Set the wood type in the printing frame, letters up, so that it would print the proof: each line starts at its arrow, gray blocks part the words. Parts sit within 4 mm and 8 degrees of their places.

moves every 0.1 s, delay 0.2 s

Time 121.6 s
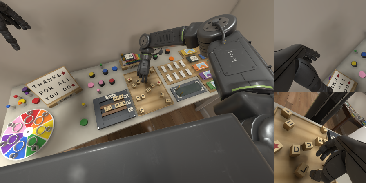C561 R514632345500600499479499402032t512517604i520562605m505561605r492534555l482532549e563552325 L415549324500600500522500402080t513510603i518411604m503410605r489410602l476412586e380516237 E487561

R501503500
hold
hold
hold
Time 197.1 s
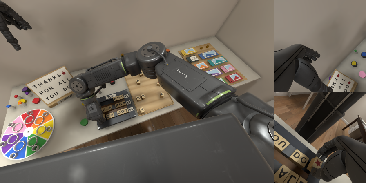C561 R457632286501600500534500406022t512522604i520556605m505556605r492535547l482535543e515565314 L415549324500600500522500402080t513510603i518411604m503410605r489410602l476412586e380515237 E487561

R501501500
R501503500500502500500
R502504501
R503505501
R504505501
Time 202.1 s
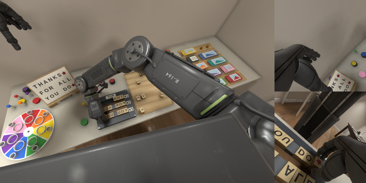C561 R457638287505599484534484407022t513522604i520557606m505557606r491536547l482535543e505557310 L415549324500600500522500402080t513510603i518411604m503410605r489410602l476412586e380515237 E487561

Ri499492498m499492497
R501497500
hold
hold
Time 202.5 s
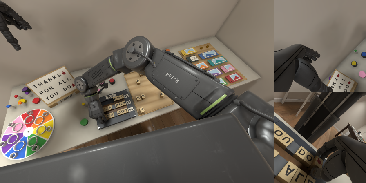C561 R457638287505599484534484407022t512522604i520557606m505557605r491536547l482535543e506557310 L415549324500600500522500402080t513510603i518411604m503410605r489410602l476412586e380515237 E487561

hold
hold
R501498501
R501497500498499498500
R502497500495499497500e490500492
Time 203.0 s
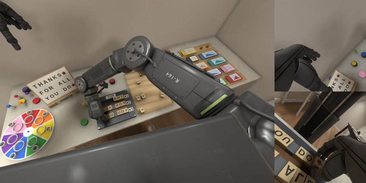C561 R457637287505599484534484407022t512521604i520556606m505557605r491536547l482535543e506557310 L415549324500600500522500402080t513510603i518411604m503410605r489410602l476412586e380515237 E487561

R503498498495499497500
hold
R503500498
hold
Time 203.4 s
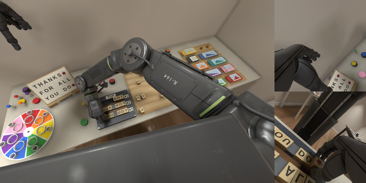C561 R458637287508598480534479408022t512521604i520556606m505556605r491536547l482535543e504557308 L415549324500600500522500402080t513510603i518411604m503410605r489410602l476412586e380515237 E487561

hold
R502500499
hold
hold
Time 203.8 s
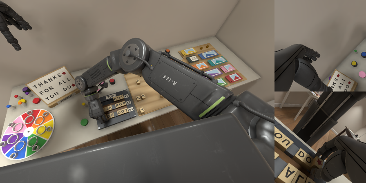C561 R458637286508598480534478409022t512521604i520556606m505556605r491536547l482535543e504557308 L415549324500600500522500402080t513510603i518411604m503410605r489410602l476412586e381515237 E487561

hold
R502499498504500499500
R501498498507500499500
R501498498506500499500e499496500
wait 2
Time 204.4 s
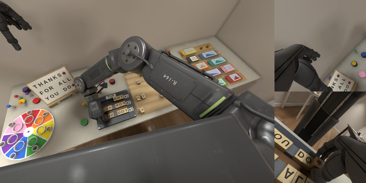C561 R458637286509598484534482408022t512521604i520556606m505556605r491536547l482535543e503556308 L415549324500600500522500402080t513510603i518411604m503410605r489410602l476412586e381515237 E487561

hold
hold
hold
hold
hold
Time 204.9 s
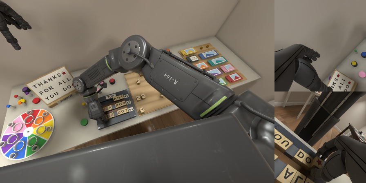C561 R458636286510598486534483407022t512521604i520556606m505556605r491536547l482535543e504555308 L415549324500600500522500402080t513510603i518411604m503410605r489410602l476412586e381515237 E487561

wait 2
R502500499m500495498
hold
R502501499e503506501
R502502500e503508501
R502502500e503509501
R502502499e504509501
R501502499t503513497e503509500
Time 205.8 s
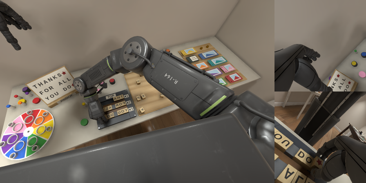C561 R458637286510599486534483407022t512521604i520556606m505556605r491536547l482535543e504557309 L415549324500600500522500402080t513510603i518411604m503410605r489410602l476412586e381515237 E487561

R501504499e501510499
R502504499e500509499
hold
hold
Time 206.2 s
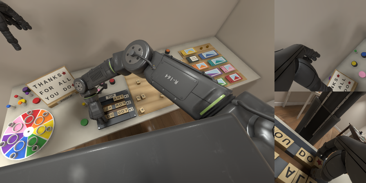C561 R458639286510598486534483407022t512521604i520556606m505556605r491536547l482535543e505560309 L415549324500600500522500402080t513510603i518411604m503410605r489410602l476412586e381515237 E487561

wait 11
Rt502510498i499495499m500496499
Rt501504500i500498500m500499500
Rt500499500i500501500m500501500
Rt500499500i500501500m500501500
Rt500498500i500502500m500502500
Rt500497500i500502500m500502500
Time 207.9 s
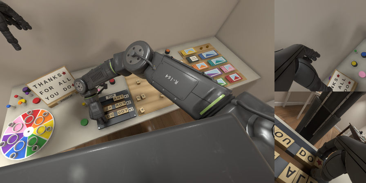C561 R458639286510599486534483407024t512521605i520557606m505557605r491536547l482535543e506561309 L415549324500600500522500402080t513510603i518411604m503410605r489410602l476412586e381515237 E487561

Rt501495500i500503500m500503500
R501500499t501495500m500502500
Rt501495500m500501500
Rt501495500
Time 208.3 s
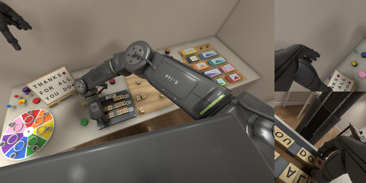C561 R458639286510599486534483407027t511519604i520559606m505559605r491536547l482535543e506561309 L415549324500600500522500402080t513510603i518411604m503410605r489410602l476412586e380515237 E487561

hold
Rt500496501
Rt500496501
R501495500
R501489500
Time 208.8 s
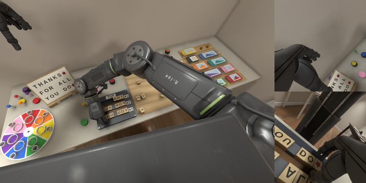C561 R458639286510599486534483407031t513517604i520561606m505561605r491536547l482535543e506561309 L415549324500600500522500402080t513510603i518411604m503410605r489410602l476412586e380515237 E487561

R503480500500501500500t500497500
R505474500t500500499i500501500
R513472504501502500500t500503500r500499504l500500502e521486516
R523475509501504501500m500501500r500499503l500498504e534489522
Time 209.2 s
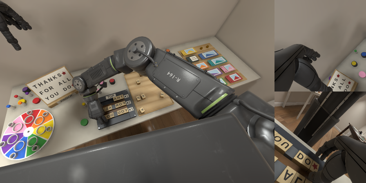C561 R459634286510599486533484407035t512513605i520561606m505561605r491536547l482535543e507558310 L415549324500600500522500402080t513510603i518411604m503410605r489410602l476412586e381515237 E487561

R538483516501507501500t500503500r500499506l500499503e552499528
R550491521502510501500l501498504e562499528
R560497525502512501500r500499504l501499503e570495525
R565498527503512501500e571487519
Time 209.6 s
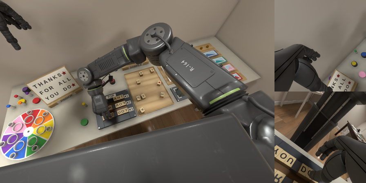C561 R468626291507599487528485405033t512516605i520562606m505561605r491534552l481534546e518553318 L415549324500600500522500402080t513510603i518411604m503410605r489410602l476412586e381515237 E487561

R567499527503512501500e572484513
R568500527503513501500r500500501l500500501e572485507
R568500528503513501500e573487499
R569500529504513501500e571489493
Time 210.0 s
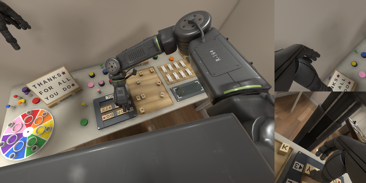C561 R490625300504599490513490401032t513517604i520562606m505561605r491534555l482533549e544549325 L415548324500600500522500402080t513510603i518411604m503410605r489410602l476412586e380515237 E487561

R569501529504513500500e569490487
R568503528504513500500e566497482
R565508527503512500500e559501479
R562513525503512500500
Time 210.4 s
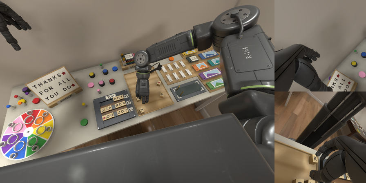C561 R514626311500600495496495400032t513517604i520562606m505561605r491534555l482533550e570546324 L415549324500600500522500402080t513510603i518411604m503410605r489410602l476412586e380516237 E487561

R552518521503510499500
R540520516503507499500
R525518510502504499500
R514513505
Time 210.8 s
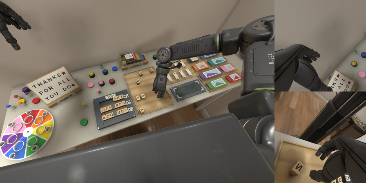C561 R534630320499600498482498402032t513517604i520562606m505561605r491534555l482533550e589547316 L415549324500600500522500402080t513510603i518411604m503410605r489410602l476412586e380515237 E487561

R505508502501501499500
hold
hold
hold
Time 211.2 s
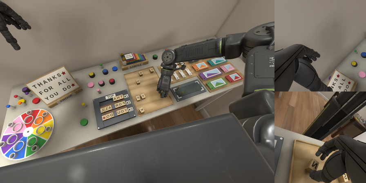C561 R539635322500600500480499402032t513517604i520562606m505561605r491534555l482533550e593549314 L415549324500600500522500402080t513510603i518411604m503410605r489410602l476412586e380515237 E487561

R501499499
hold
R500500498
R499502497
R498504497500501500500
R499505497
R500506498
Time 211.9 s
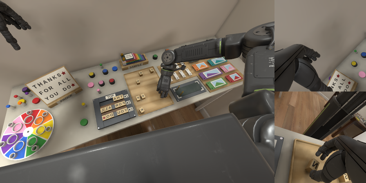C561 R539635322500600500479500402032t513517604i520562606m505561605r491534555l482533550e593549314 L415549324500600500522500402080t513510603i518411604m503410605r489410602l476412586e380515237 E487561

R500506499e495501503
R500507499
R500505499
R501503499
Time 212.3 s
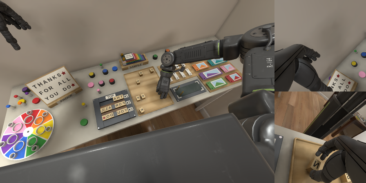C561 R539638321500600500479500402032t513517604i520562606m505561605r491534555l482533550e592551315 L415549324500600500522500402080t513510603i518411604m503410605r489410602l476412586e380515237 E487561

R501501499
hold
hold
hold
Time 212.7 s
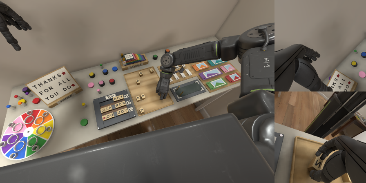C561 R539640321500600500479500402032t513517604i520562606m505561605r491534555l482533550e591551315 L415549324500600500522500402080t513510603i518411604m503410605r489410602l476412586e380516237 E487561

hold
hold
R499499499
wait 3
Rt500502500i500496499m500499500
R501501500t500505500i500493499m500496500
hold
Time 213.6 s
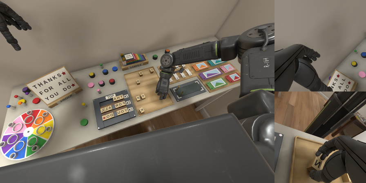C561 R539640321500600500479500402032t513517604i520562606m505561605r491534555l482533550e591551315 L415549324500600500522500402080t513510603i518411604m503410605r489410602l476412586e380516237 E487561

R500499499t500504500m500496500
R500493499t500501500i499500500m501500500
R500485499t500505499i499499500m500499500
R500475499t501510498i499496499m500497499r500500498l501500498
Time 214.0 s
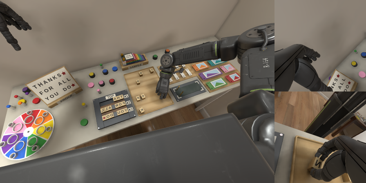C561 R539640321500600500479500402024t513520605i521556605m505558605r491534555l482533550e591551315 L415549324500600500522500402080t513510603i518411604m503410605r489410602l476412586e380516237 E487561

R498468499t501512497i499494499m500495498
R491467498500498500500t501510497r500500497e499484500 Le500500500
R481472496500496500500t501511497i499492498m500494498l501500498e490486506
R465482495500492500500r500500498e474492515
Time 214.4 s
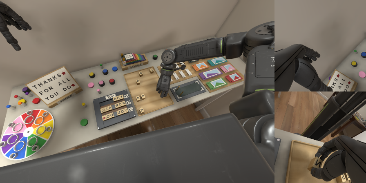C561 R538632321500600500479500402022t513522604i520557605m505558605r491534554l482533549e593548314 L415549324500600500522500402080t513510603i518411604m503410605r489410602l476412586e380516237 E487561

R451491493500489500500r500500498l501500498e458498522
R438497492500487500500r500500498l500500498e442503526
R430499490499486500500e433504524
R426499489500485501500r500500498l500500498e426508520
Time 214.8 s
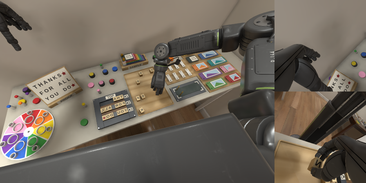C561 R527625320500600500487500401022t513522604i520556605m505557605r491534552l483533547e586545318 L415549324500600500522500402080t513510603i518411604m503410605r489410602l476412586e380516237 E487561

R425500489500484501500e423510514
R425500488500484501500e418504506 Le501497501
R426502489500484501500r500501498l500501499e415504498
R428506490501485501500e419511490 Le501500501
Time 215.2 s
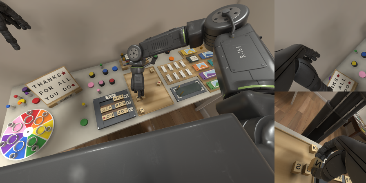C561 R502624317501600500506500400022t513522604i520556605m505557605r492533550l482533544e560546325 L415549324500600500522500402080t513510603i518411604m503410605r489410602l476412586e380515237 E487561

R433511491501486501500e425518483
R445515492501488501500e433516479
R459516494500491501500e444509477
R476514496e463504482
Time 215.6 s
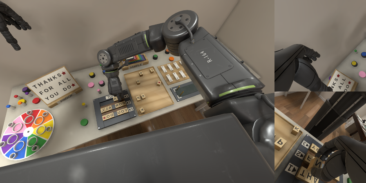C561 R476626313501600499525499403022t513522604i520556605m505557605r492534548l482534543e531550323 L415549324500600500522500402080t513510603i518411604m503410605r489410602l476412586e381515237 E487561

R489510498501497501500
R497506499
hold
R501500500
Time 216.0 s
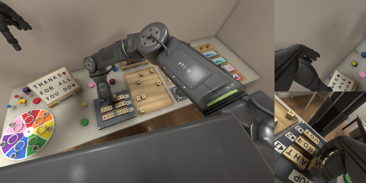C561 R464632312501600499533499406022t513522604i520556605m505557605r492534548l482534543e516553317 L415549324500600500522500402080t513510603i518411604m503410605r489410602l476412586e381515237 E487561

hold
hold
hold
hold
R502499499
